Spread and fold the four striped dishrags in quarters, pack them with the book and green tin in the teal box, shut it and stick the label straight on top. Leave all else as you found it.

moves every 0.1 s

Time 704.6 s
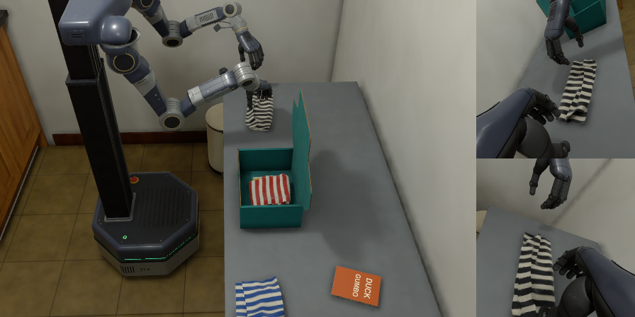C544 R516788631503600505549495587062t515508624i521585626m504585625r487586622l472588609e438774593 L509784686504600494439507579041t515481624i521426626m504425626r487424622l473423609e426767726

R499502499500505500500t500506500i500498500m500499500 L501505489501492500500
R499503498500507500500t500504500i500497500m500497500r500497500l500497500 L502507486501489501500
R499503497499509501500t500504500i500498500m500499500r500497500l500497500 L503510484501488501500
R500504497499511501500t500507500i500496500m500497500r500496500l500496500 L504511483501487501500t500499500r500501500
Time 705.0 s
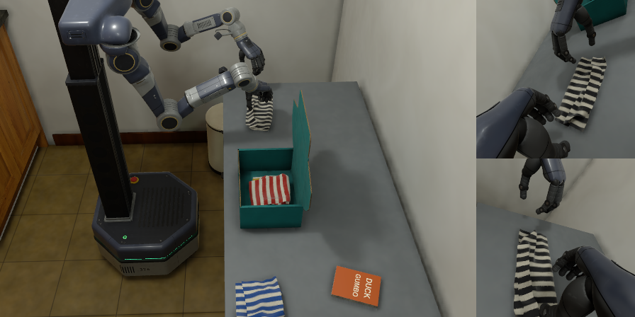C544 R516790630502600503559496580055t515513624i521583626m504584625r487582622l472584609e436775593 L511787681504600496426505567041t515481624i521426626m504425626r487424622l473423609e425770722

R499505497500511500500t499500500i500499500m500499500 L504512483501487501500
R499505497500512500500t500504500i500497500m500498500r500496500l500496500 L504512483501488500500
R499506497500512500500t500501500i500497500m500497500l500498500 L505511484500489500500
R499506497499512500500t500504500i500495500m500495500r500496500l500496500 L505512484500490500500
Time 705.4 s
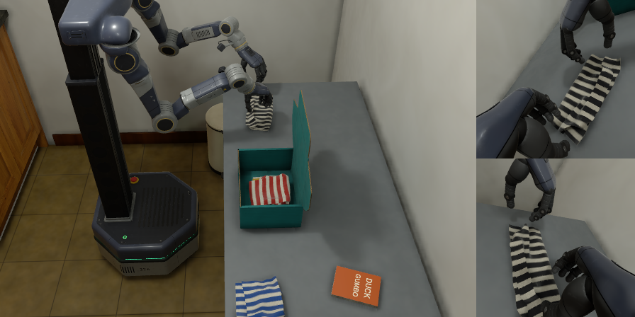C544 R516792629502600503573496568048t515517624i521579626m504580625r487578622l472580609e431777593 L513793674503600498415504553040t515481624i521426626m504425626r487425622l473423609e425773716

R499506497499513500500i500495500m500495500 L505513485501490500500
R499506497500513500500t500504500i500495500m500495500r500496500l500496500 L505513486500491500500
R499507496500515500500i500496500m500495500r500497500 L506512485500491500500
R498507496500516499500t500501500i500498500m500499500r500495500l500496500 L507512485500492500500e507499496
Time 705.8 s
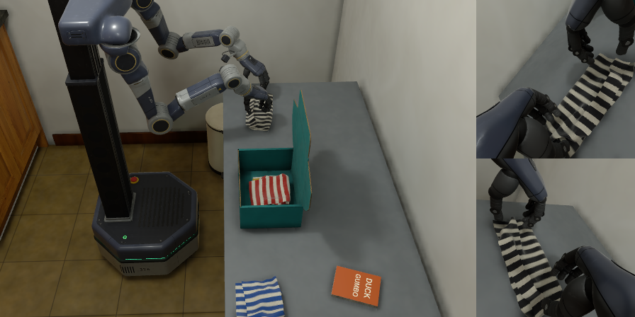C544 R516796628502600502586497550038t515521624i521573626m504574625r487573622l472575609e427778593 L516799667503600498409503540040t515481624i521426626m504425626r487425622l473423609e425774712

R498508496500514499500t500506499i500496499m500499499 L506514488500494499500e505500497
R498508497500511500500t499500500i500499500m500499500r500498500 L504514493500496499500
R498507498500507500500t500504500i500497500m500498500 L501514496500498500500
R499506499500504500500t500500501i500499500 L499514499
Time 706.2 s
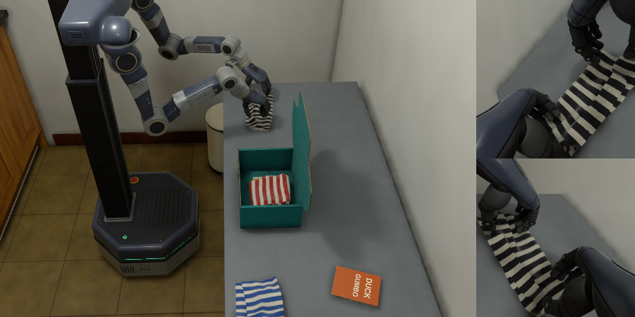C544 R515799626503600501593497537033t515524624i521570625m504573625r487570622l472573609e423779592 L518805664503600499407503535040t515481624i521426626m504425626r487425622l473423609e426774711

R499505500500502500500t500503500 L499512499
R499503500t500508498i500496499m500498499 L499508500
Rt500499500i500500501m500498500 L499504500
R499500500i500501500
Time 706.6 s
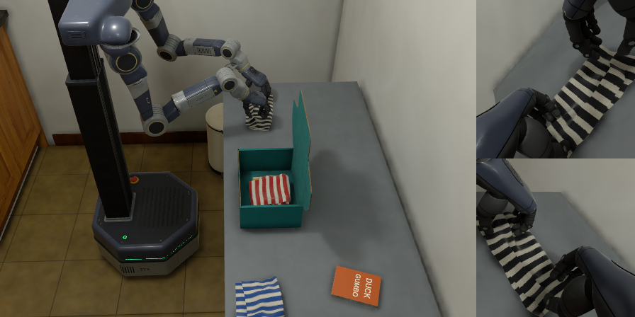C544 R515800627503600501593497536028t515527624i521569625m504571625r487570622l472573609e422779592 L518809664503600499407503536040t515480624i521426626m504425626r487425622l473423609e425775710

Rm500499501
Ri500501500
Lt500496500i500505500m500505500r500504500l500504500
Li500503499m500502499r500507500l500507500
Lt500497500i500504500m500503500r500503500l500503500
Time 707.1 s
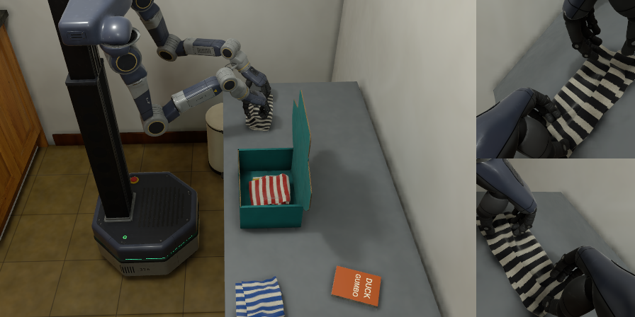C544 R515800627503600501593497536032t515523624i521570625m504570625r487570622l472573609e422779592 L518809664503600499407503536034t515478624i521429625m504428625r487429622l472427609e425775710

Lt500497500i500503500m500501500r500506500l500506500
Lt500494499i500504500m500502500r500504500
Lt499496500i500504500m500505500r500503500l500503500
Lt500498500m500501500r500503500l500503500
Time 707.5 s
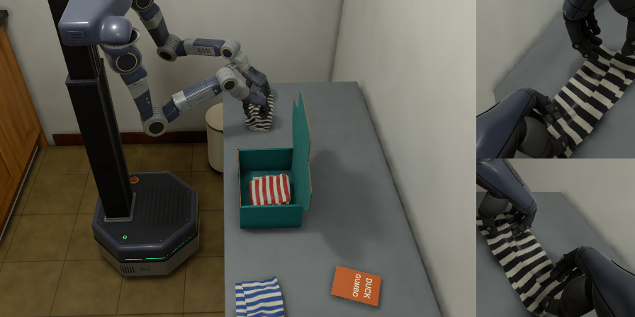C544 R515800627503600501593497536032t515523624i521570625m504570625r487570622l472573609e422779592 L518809664503600499407503536026t515473624i521433625m504431625r487434622l472432609e425775710

Lt500494499i500504499m500502499r500503500l500503500
Lt501489497i500507498m500503499r500504500l500504500
hold
Lm500503500l500502500
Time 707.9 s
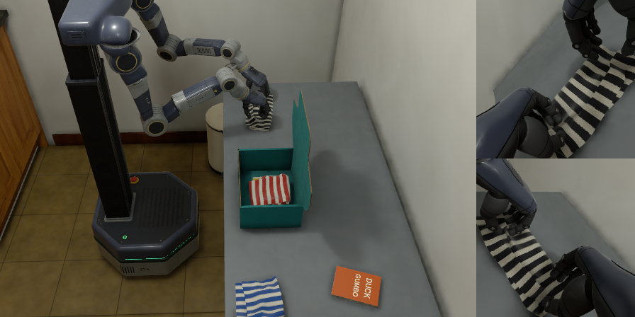C544 R515800627503600501593497536032t515523624i521570625m504570625r487570622l472573609e422779592 L518809664503600499407503536012t516464622i521440624m504434624r487438622l472436609e425775710

Lr500502500l500502500
Lt500498500i500501500m500502500
Lt499506503i500498502m500502501r500499500l500499500
Li500496501m500499500r500501500l500501500
Lt499506502i500497501m500500501r500499500l501500500
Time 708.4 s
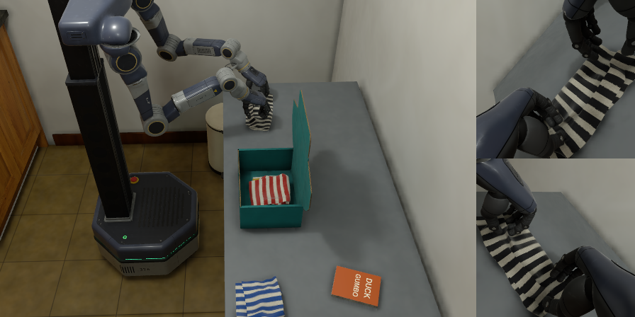C544 R515800627503600501593497536032t515523624i521570625m504570625r487570622l472573609e422779592 L518809664503600499407503536014t515466624i521439625m504437625r487439622l472437609e425775710

Lt499500500i500501500r500504500l500504500
Lt500494499i500504500m500502500l500503500
Lt501490497i500506498m500503498
L499498500t501490497i499505498m500504498
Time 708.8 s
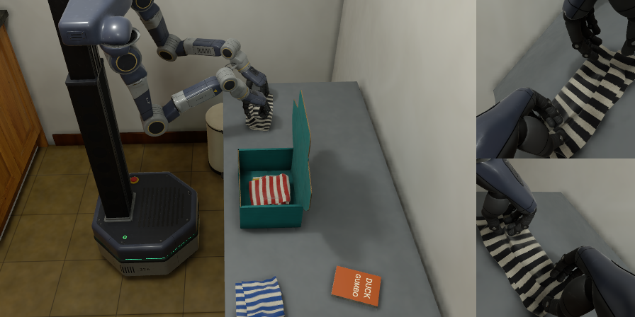C544 R515800627503600501593497536032t515523624i521570625m504570625r487570622l472573609e422779592 L518809664503600499407503536008t515462623i521441625m504438625r487443622l472441609e425775710

L499495500i499504499m500503499r500501500l500501500
L500491500
L501487499
L501484499r500501500l500501500
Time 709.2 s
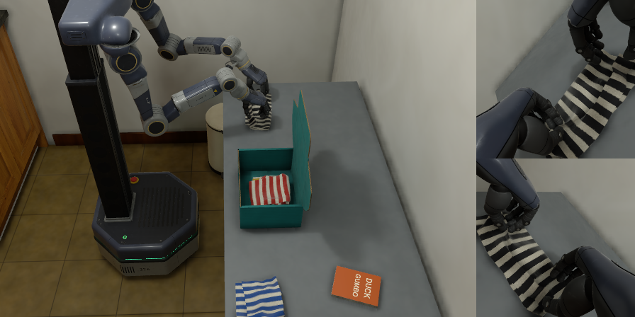C544 R515800627503600501593497536032t515523624i521570625m504570625r487570622l472573609e422779592 L518805664503600499407503536001t515458622i520444624m504441624r487444622l472442609e426774710

L502483500
L502483500t501497499m500501500
L503483500
L503485500
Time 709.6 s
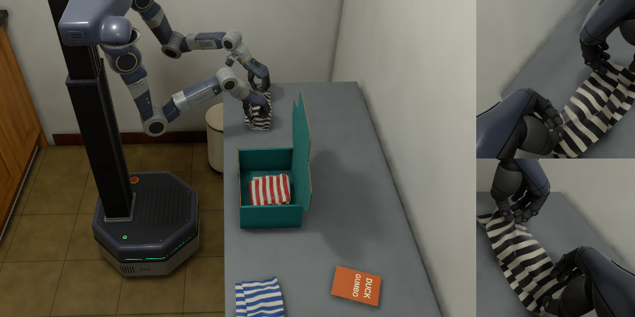C544 R515800627503600501593497536032t515523624i521570625m504570625r487570622l472573609e422779592 L520798664503600499407503535001t516458622i520444624m504441624r487444622l472442609e430772712

L503488500i500502499
L502491500
L501494500
hold
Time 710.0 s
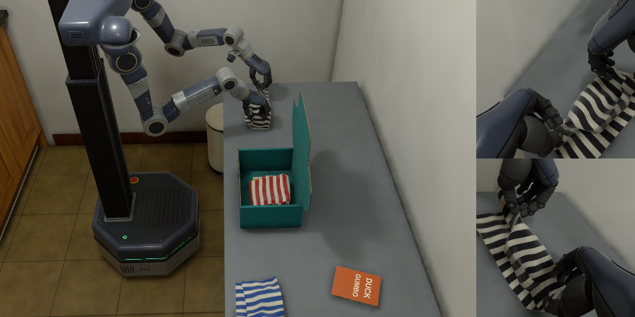C544 R515800627503600501593497536032t515523624i521570625m504570625r487570622l472573609e422779592 L521794664503600499407503536001t516458622i520443624m504441624r487444622l472442609e433771713

hold
hold
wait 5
R499499499 L496500500500499500500
R499498498500499500500 L493500500500498500500
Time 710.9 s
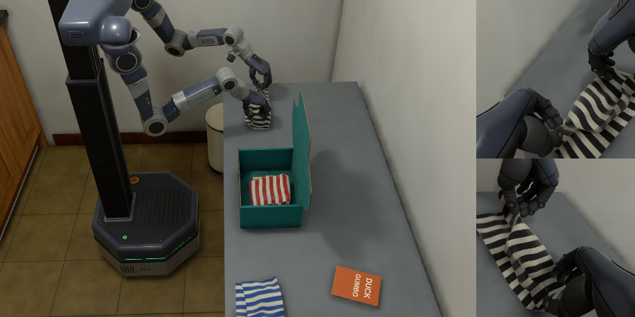C544 R515800627503600501593497536032t515523624i521570625m504570625r487570622l472573609e422779592 L521794664503600499406503535001t516458622i520443624m504441624r487444622l472442609e432771712

R499497497 L489499501500496500500
R499496497500499500500 L487499502500495500500
R499496497500498500500 L486500503500494500500
R500496496 L485500502501494500500
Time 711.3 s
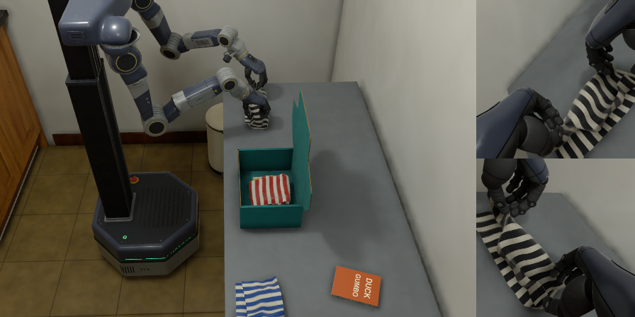C544 R515799625503600501592497538032t515523624i521570625m504570625r487570622l472573609e423779592 L516794665503600499404503528001t516458622i520443624m504441624r487444622l472442609e427774711

R500496495500499499500 L486501501501494500500
R499496496500499499500 L487501501500494500500
R499497496 L489502501500495500500
R499498496 L492504500500495500500
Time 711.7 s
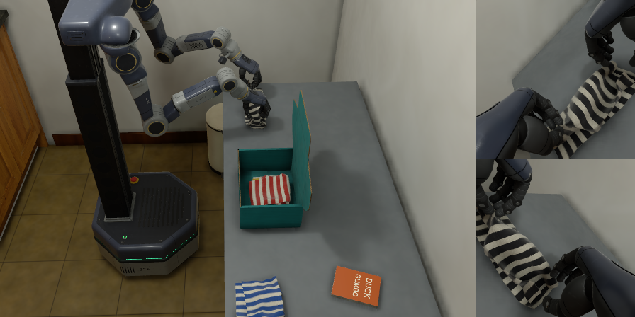C544 R516798624504600501592496539032t515523624i521570625m504570625r487570622l472573609e423779591 L510795666503600499402504519001t516458622i520443624m504441624r487444622l472442609e421777707

R499498497 L494509500500496500500
R499499497 L495512499500496500500
R499499496 L495514499500496500500
R499499496 L497515500500497500500e492502497
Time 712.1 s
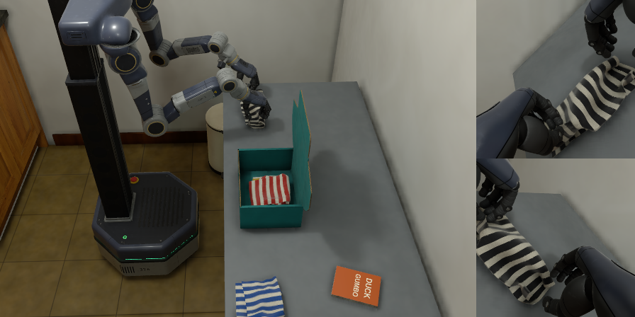C544 R516797622504600501592496539032t515523624i521570625m504570625r487570622l472573609e423779591 L508800666503600499401503513001t516458622i520443624m504441624r487444622l472442609e416779704

L500513500500498500500
R500499498 L503511500501498500500
L506509499500498500500
R499500498 L509508499
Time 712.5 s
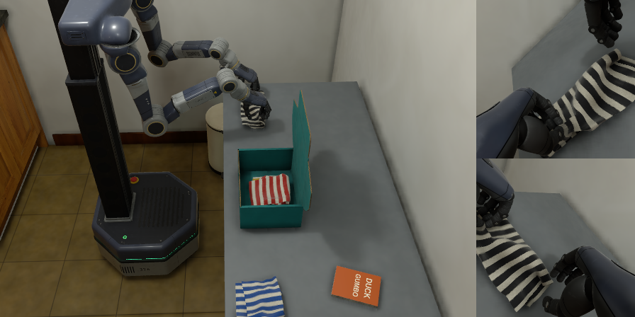C544 R516797621504600501592496539032t515523624i521570625m504570625r487570622l472573609e423779591 L510806666503600500401503510001t516458622i520443624m504441624r487444622l472442609e416779704

L511506499500499500500
L511504499
L509503499500499499500
L506502499
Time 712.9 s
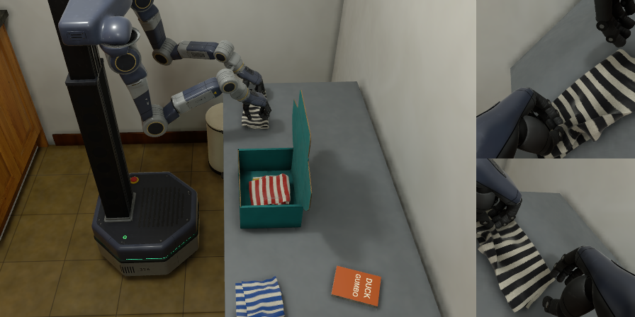C544 R516797621504600501592496539032t515523624i521570625m504570625r487570622l472573609e422779591 L515808665503600500400503508001t516458622i520443624m504441624r487444622l472442609e421777706

hold
hold
hold
hold
L497499501500498500500
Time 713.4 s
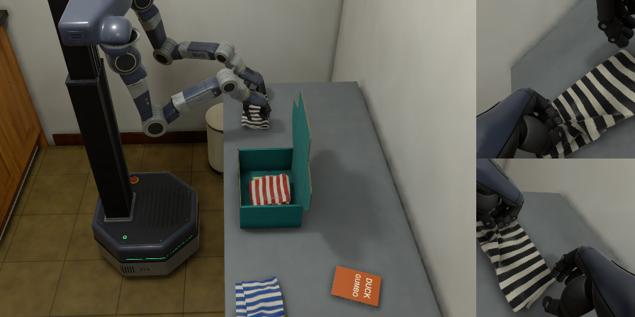C544 R516797621504600501592496539032t515523624i521570625m504570625r487570622l472573609e422779591 L515808665504600500400504508001t516458622i520443624m504441624r487444622l472442609e421777706

L495499501500497500500
L494500500500498500500
L494501501
L496502501
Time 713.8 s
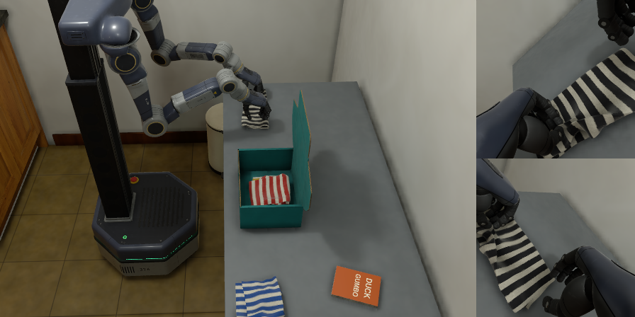C544 R516797621504600501592496539032t515523624i521570625m504570625r487570622l472573609e422779591 L513809666504600500400504505001t516458622i520443624m504441624r487444622l472442609e419778705

L499502500
L500502499t500500501i500501500r500499500l500499500
L501501499t500508502i501495501m500496501r500494500l500494500
L502500500t500513502i501491501m500493501r500491500l499490500
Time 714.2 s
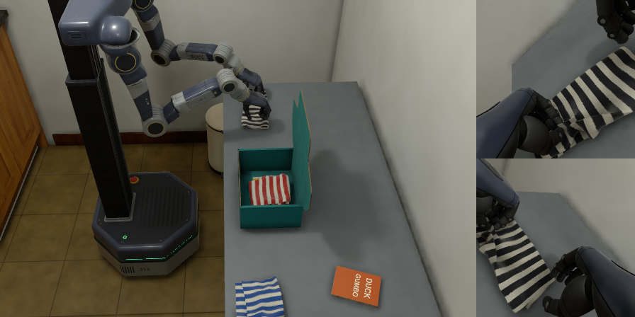C544 R516797621504600501592496539032t515523624i521570625m504570625r487570622l472573609e422779591 L514810666503600500400503505007t515462623i521441624m504439624r487441622l472439609e419778705

L503499500i500493501m500495501l500493500
L504499500t499513501i500491501m500492501r500490500l501491500
L504499500t499508501i500496500m500496500r500495500l501496500
L504500499t500514500i500491500m500492500r500491500l500491500
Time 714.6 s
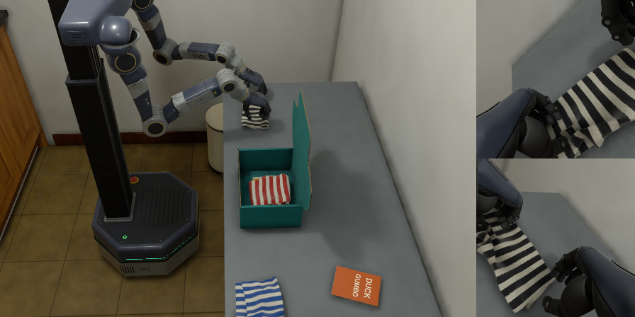C544 R516797621504600501592496539032t515523624i521570625m504570625r487570622l472573609e422779591 L516809666503600500400503505029t515475624i521432625m504431625r487431622l472429609e421777705

L504500499t500508500i500497500m500497500r500497500l500497500
L504499500t500515500i500491500m500491500r500491500l500491500
L503500500t500509500i500496500m500496500r500496500l500496500
L503500500t501514499i500491500m500491500r500491500l500491500
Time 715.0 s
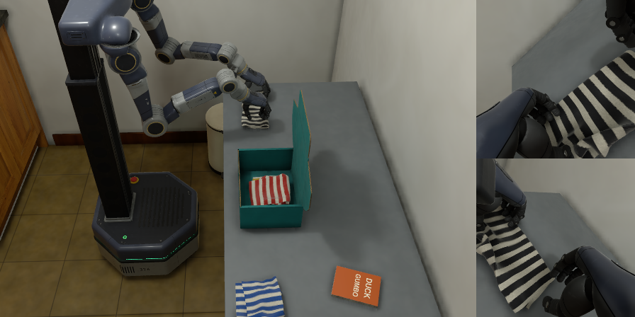C544 R516797621504600501592496539032t515523624i521570625m504570625r487570622l472573609e422779591 L518809666503600500400503505050t515488624i521424625m504424625r487423622l472421610e423776706

L504500499t501508499i500496500m500496500r500496500l500496500
L504500499t501513499i500491500m500491500r500491500l501494500
L503499500
L501499500t500506500
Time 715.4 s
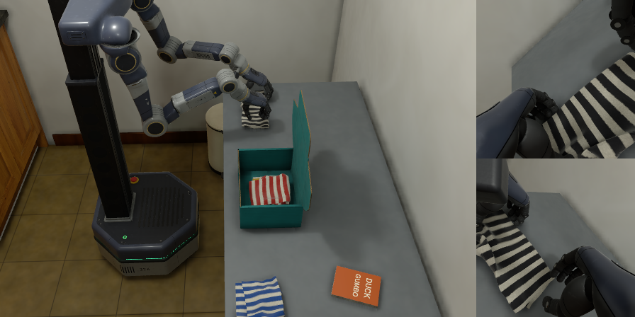C544 R516797621503600501592496539032t515523624i521570625m504570625r487570622l472573609e422779591 L520809665503600500400503505072t516501623i521414625m504414625r487414622l473414610e426776707

L500498500t500499501l500497500
L499494500t500495501i500502500m500502500r500506500l500504500
L499487501t500489501i500505500m500503500r500507500
L497478505t500485501i500507500m500504500e506496506
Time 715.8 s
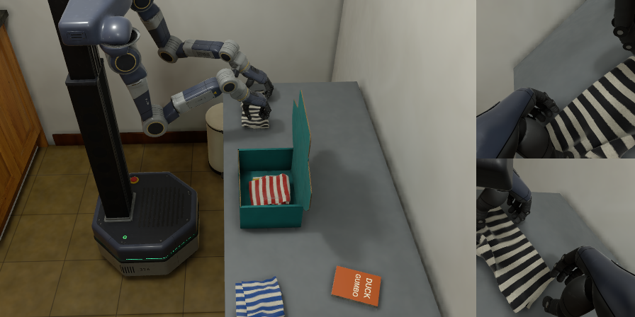C544 R516797621504600501592496539032t515523624i521570625m504570625r487570622l472573609e422779591 L520805666503600500400503505063t515494624i521417625m504416625r487419622l473418610e426775707

L495473508t500497500i500498500m500498500r500495500l499496500
L495482506i500495500l500493499
hold
hold
Ll500499500
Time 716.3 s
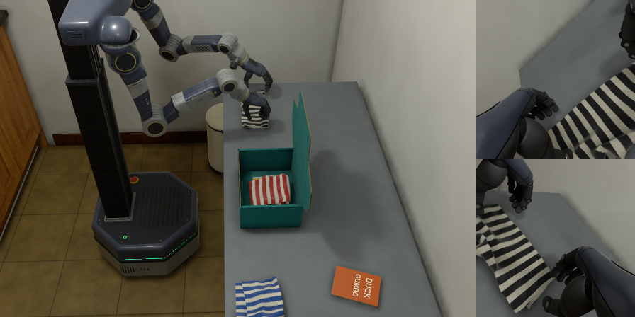C544 R516797621504600501592496539032t515523624i521570625m504570625r487570622l472573609e422779591 L519800668503600500400503505065t515493624i521414625m504414625r487413622l473411609e427774709

R499499499 L499499499m500499500
R498498498 L499498499500502500500
R497497497500499500500i500501500m500501500r500501500l500501500 L499497499500504500500t500501500i500499500m500499500r500499500l500499500
R497496495501499499500 L499496499500506500500m500499500
